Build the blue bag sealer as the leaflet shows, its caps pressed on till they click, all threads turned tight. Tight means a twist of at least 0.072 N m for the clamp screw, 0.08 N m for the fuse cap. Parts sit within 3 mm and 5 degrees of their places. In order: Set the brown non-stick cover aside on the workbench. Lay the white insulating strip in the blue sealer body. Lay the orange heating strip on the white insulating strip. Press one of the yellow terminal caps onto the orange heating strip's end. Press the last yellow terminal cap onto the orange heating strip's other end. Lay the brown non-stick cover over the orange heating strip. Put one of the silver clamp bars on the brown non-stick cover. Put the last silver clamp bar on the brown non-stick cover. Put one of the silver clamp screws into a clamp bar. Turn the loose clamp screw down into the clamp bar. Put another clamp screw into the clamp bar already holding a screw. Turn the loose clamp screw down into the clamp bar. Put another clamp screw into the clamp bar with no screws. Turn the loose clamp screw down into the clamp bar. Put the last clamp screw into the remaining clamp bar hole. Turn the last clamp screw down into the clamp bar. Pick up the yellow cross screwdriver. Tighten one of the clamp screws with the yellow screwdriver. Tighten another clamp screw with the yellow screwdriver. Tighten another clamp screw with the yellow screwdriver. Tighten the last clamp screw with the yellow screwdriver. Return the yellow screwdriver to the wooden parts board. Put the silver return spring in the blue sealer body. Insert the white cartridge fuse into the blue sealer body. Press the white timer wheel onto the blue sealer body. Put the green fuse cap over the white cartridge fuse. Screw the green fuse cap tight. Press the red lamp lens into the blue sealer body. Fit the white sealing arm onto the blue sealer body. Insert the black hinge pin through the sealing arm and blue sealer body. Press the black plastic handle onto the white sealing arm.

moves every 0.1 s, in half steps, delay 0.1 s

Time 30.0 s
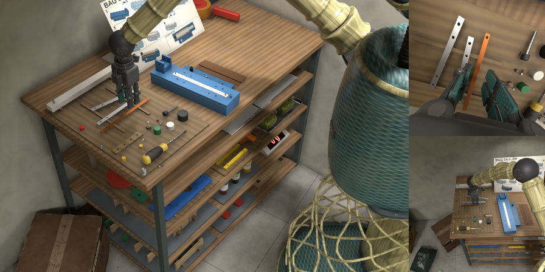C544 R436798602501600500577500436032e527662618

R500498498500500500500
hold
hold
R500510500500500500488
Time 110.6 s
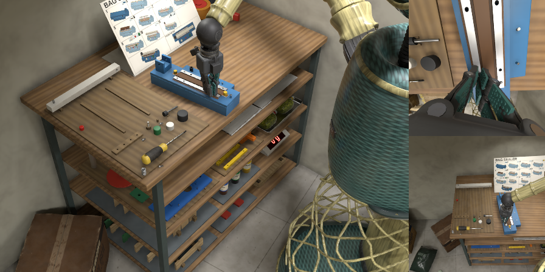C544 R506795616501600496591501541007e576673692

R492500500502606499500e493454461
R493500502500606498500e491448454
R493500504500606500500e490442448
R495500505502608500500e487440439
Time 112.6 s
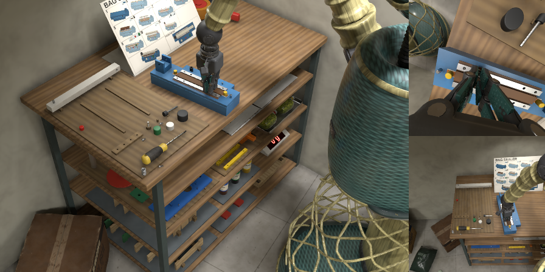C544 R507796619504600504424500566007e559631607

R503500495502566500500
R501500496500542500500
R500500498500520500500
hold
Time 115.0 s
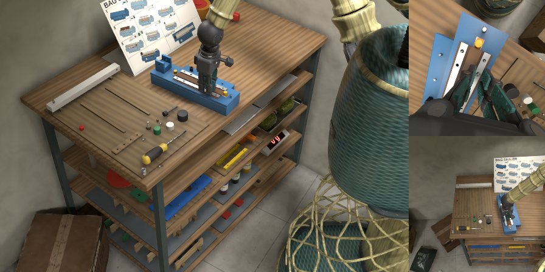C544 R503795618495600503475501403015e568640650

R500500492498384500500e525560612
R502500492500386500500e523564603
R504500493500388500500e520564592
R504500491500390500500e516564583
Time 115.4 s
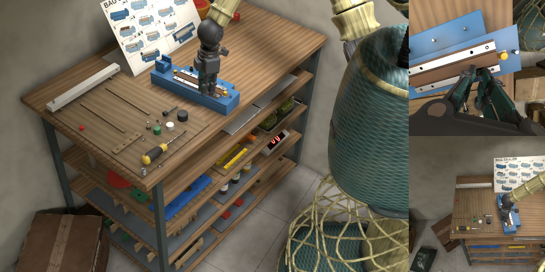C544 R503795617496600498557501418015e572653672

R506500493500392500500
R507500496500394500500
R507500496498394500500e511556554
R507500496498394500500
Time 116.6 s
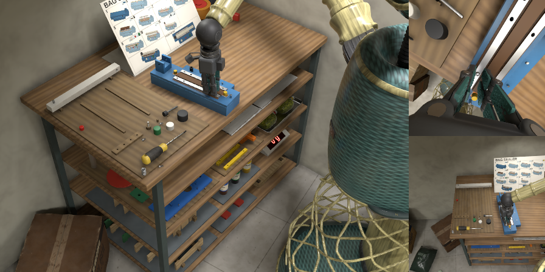C544 R507795618504600500526499596015e576679696

R500500506500418500500
R500498502500444500500
R500498500500468500500
R500500500500486500500
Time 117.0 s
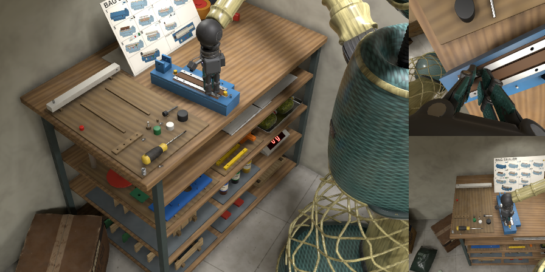C544 R507795619504600502474499597015e576683698

Re499508504
hold
hold
R500498498500500500485
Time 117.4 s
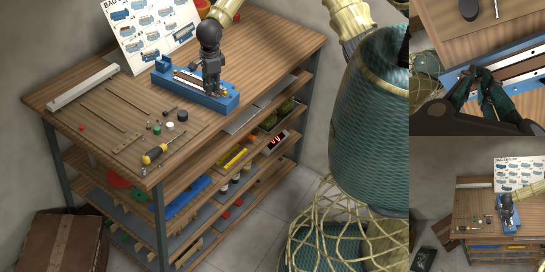C544 R507795619504600502471499596015e576684699

hold
hold
hold
R500500498500504500500
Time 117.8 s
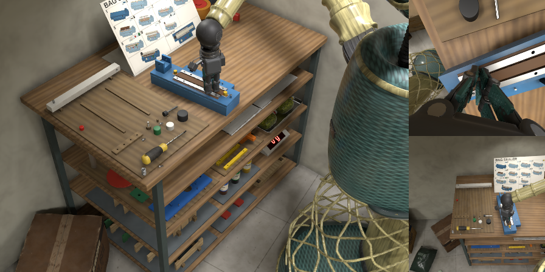C544 R507795619504600502471499596007e576684699

R500500498500516500500
R501500496500534500500
R499500496500560500500e500490494
R500500494500582500500
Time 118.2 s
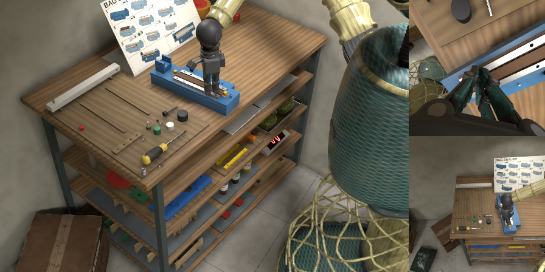C544 R507795618504600501489499599007e576683698

R498500493500598500500e501480488
R496500493500604500500
R495500495500606500500e498474483
R495500495500606500500
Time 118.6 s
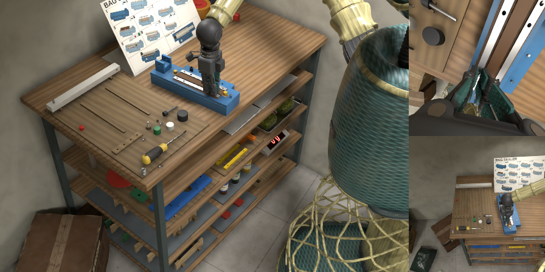C544 R507795617503600498557500582007e576679696

R493500496500606500500e498466477
R492500498500608498500e497464472
R492500500502608499500e494458467
R493500502502606500500e493452461
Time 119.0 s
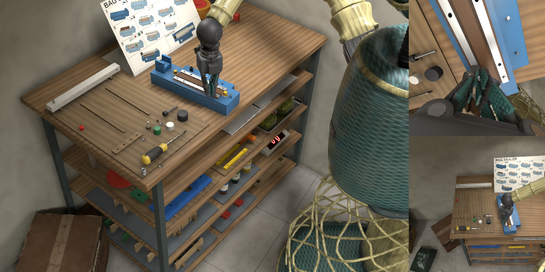C544 R505795616500600495599501517007e576672691

R493500502502606500500
R495500505500606498500e489444446
R495500505500608498500e488444441
R496500507502610499500e484440432
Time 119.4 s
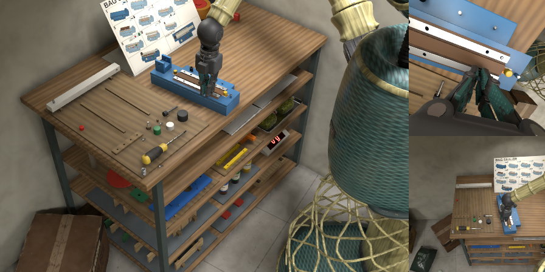C544 R503795616496600496581500442007e574661682

R498500508502612499500e481434419
R500500508502614499500e479432406
R502500509502616499500e477434395
R504500509502616499500e475438388
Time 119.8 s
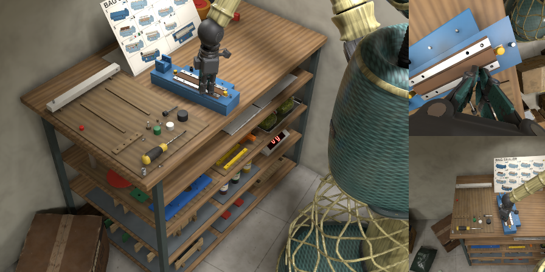C544 R502795618494600499511500401007e571648666

R504500507500616498500
R506500508500618498500
R509500506502618499500e473462386
R509500504502616499500
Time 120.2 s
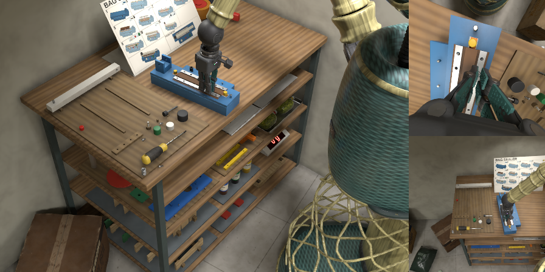C544 R503796619496600504424499435007e565635638

R510500502500616498500
R510500501500616498500
R511500499500616498500e478490414
R509500496500616498500e480494423
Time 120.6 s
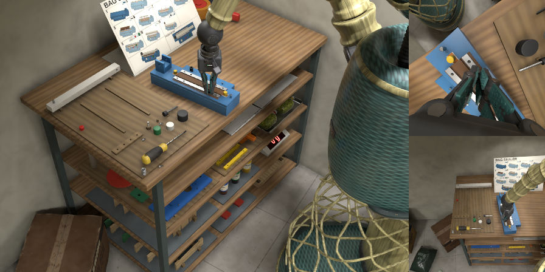C544 R505796620500600505401500516007e561631619

R508500494500614498500e481498429
R506500493500602498500e483500436
R504500493502584499500e487500447
R501500494502558500500e491502463
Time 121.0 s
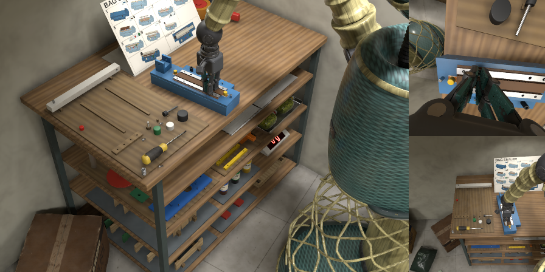C544 R507796619504600503439500579007e558631606

R501500496500534500500
R500500498500514500500
hold
hold
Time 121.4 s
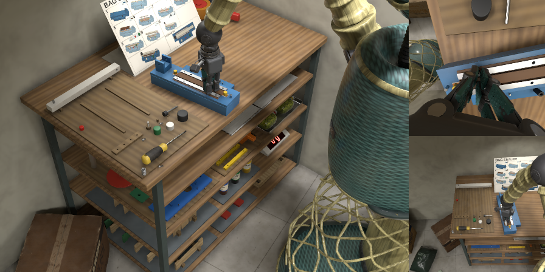C544 R507796618505600503453500588007e558631602

R499500498500500500510
R499500498500500500507
hold
hold
R502500500500496500500
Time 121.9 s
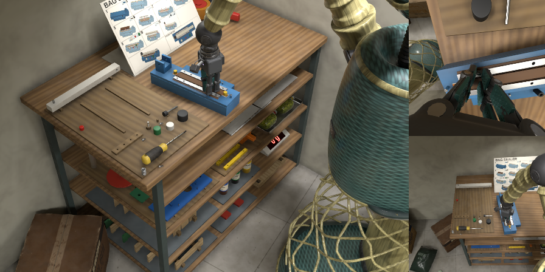C544 R507796618505600503453500588014e558631602

R500500502500486500500
R500500502500468500500
R497500503500442500500
R497500503500418500500
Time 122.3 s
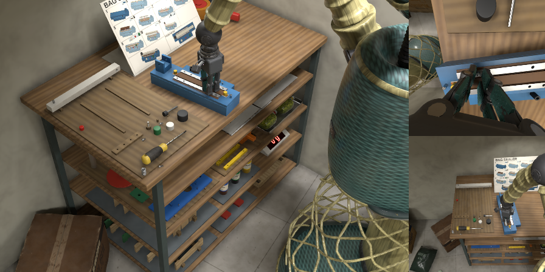C544 R507796619504600504443500582014e558631604

R495500505500398500500e514500566
R493500502500388500500
R493500502500386500500
R492500500500384500500e518512583
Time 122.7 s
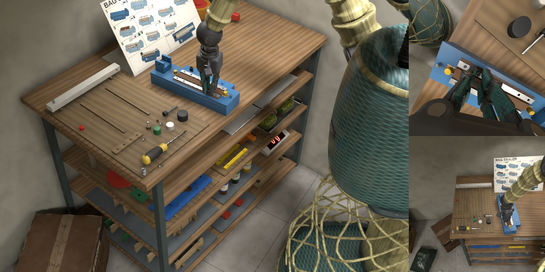C544 R506796620501600506403500524014e560631616

R492500498500384500500e521516594
R492500498500384500500
R493500496500384500500
R494500492500384500500e522538607
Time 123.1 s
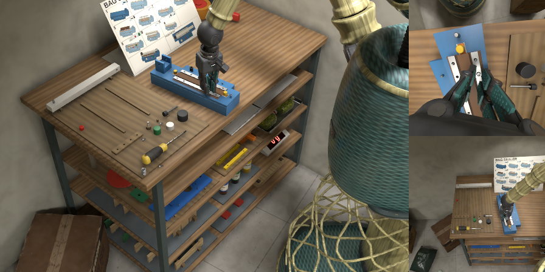C544 R504796619497600505419500442014e565634635

R496500491500384500500e527546614
R498500493498384500500e525554612
R500500492500384500500e522560607
R501502490500384502500
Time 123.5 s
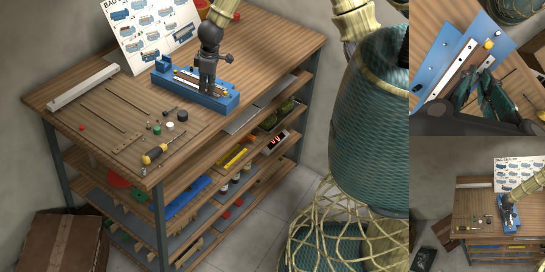C544 R503795618495600501503501400014e571647664

R504502491500386500500
R504500493500390500500e516564576
R506500493500392500500e515564572
R508500494500394500500e511560561
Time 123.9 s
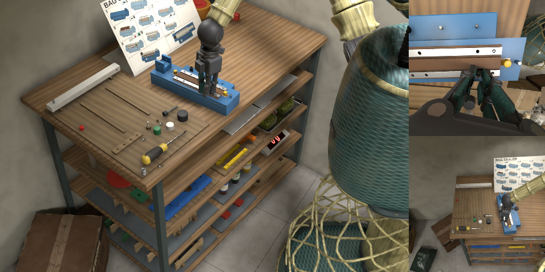C544 R503795616496600497576501435014e574661681

R507500496500394500500e508554550
R507500496500394500500
R507500498500394500500
R508500500500394500500e506546534
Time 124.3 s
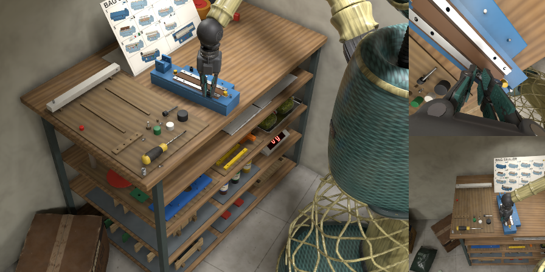C544 R505795616499600496600501498014e575669688

R508500502498394500500e506546534
R507500504498394500500e504538526
R505500505500394500500e501532519
R505500503500394500500
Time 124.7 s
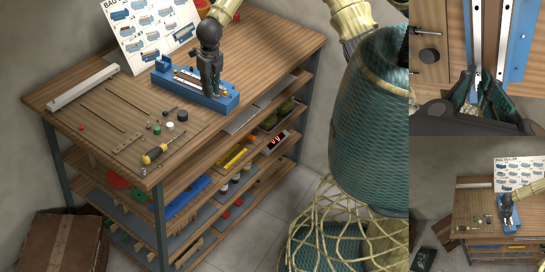C544 R506795617503600497572500570014e576677695

R505500505500394500500
R502500507500402500500e499522512
R500500506500414500500
R500500502500438500500
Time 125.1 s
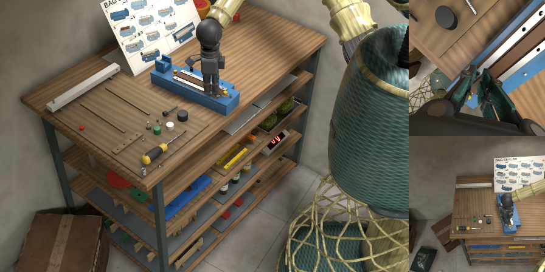C544 R507795618504600501503499600014e576683698

R500500500500462500500
R500500500500482500500
hold
hold
